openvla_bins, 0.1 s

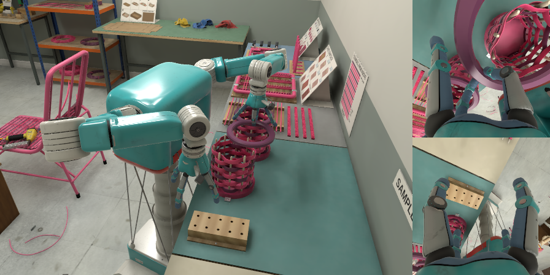R -33 144 879, -1 84 54, -83 -31 47, 126, tips 0 -73 123, 73 0 123, 0 73 123, -73 0 123. L 193 -63 1256, -1 84 54, -30 51 -81, 15, tips 0 14 122, 81 0 120, 0 -14 123, -83 0 119. Base. Camera 880, 2 -84 -54

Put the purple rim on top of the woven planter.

128 128 128 128 128 128 255 128 128 128 128 128 128 128 128 128 128 128 128 116 132 129 128 134 132 1 128 128 128 128 128 128 128 128 128 128 128 128 128 128 128
